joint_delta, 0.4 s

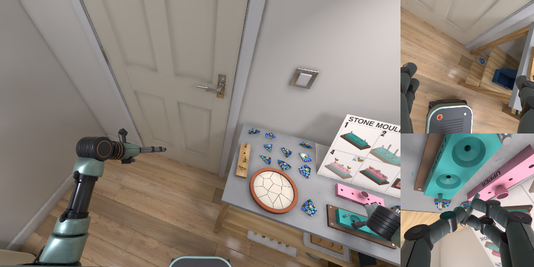R joints -43 66 102 5 -58 31, 305 -643 103, 26 -62 -74, 95 29 10, 3, tips 0 -11 145, 12 14 147, -12 5 144. L joints 1 16 111 34 -81 105, 513 221 181, 45 -34 -83, 2 -92 39, 126, tips 0 75 145, 12 -74 147, -12 -74 147. Torso joints 847. Base. Camera 128 -1 802, 62 1 -78, 1 -100 0

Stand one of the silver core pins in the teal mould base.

R545431479473430172497t500508497i500500500m500491496 L500500500500500500500 B500500500
